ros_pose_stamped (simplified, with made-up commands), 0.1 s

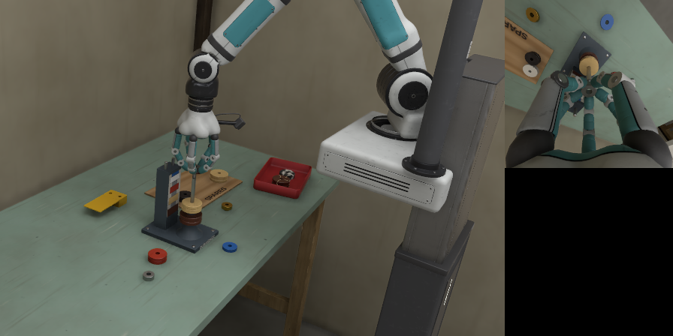R 458 261 204, 0 0 -100, 24 97 0, 21, tips 0 -18 145, 18 -6 145, 10 15 145, -11 15 145, -17 -6 145. Camera -269 1315 789, 43 -80 -41, -85 -52 12
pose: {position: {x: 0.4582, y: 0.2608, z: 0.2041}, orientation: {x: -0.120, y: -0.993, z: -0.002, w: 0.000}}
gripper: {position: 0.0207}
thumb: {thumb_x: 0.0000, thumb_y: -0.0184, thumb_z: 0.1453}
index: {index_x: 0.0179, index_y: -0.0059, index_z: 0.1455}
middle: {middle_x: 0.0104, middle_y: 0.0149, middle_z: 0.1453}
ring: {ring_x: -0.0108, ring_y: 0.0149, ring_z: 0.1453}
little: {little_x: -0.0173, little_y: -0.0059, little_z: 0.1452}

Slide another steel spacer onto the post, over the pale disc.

pose: {position: {x: 0.4579, y: 0.2609, z: 0.2031}, orientation: {x: -0.120, y: -0.993, z: -0.002, w: 0.000}}
gripper: {position: 0.0056}
thumb: {thumb_x: 0.0000, thumb_y: -0.0126, thumb_z: 0.1425}
index: {index_x: 0.0099, index_y: -0.0030, index_z: 0.1414}
middle: {middle_x: 0.0050, middle_y: 0.0068, middle_z: 0.1405}
ring: {ring_x: -0.0066, ring_y: 0.0089, ring_z: 0.1420}
little: {little_x: -0.0089, little_y: -0.0027, little_z: 0.1404}
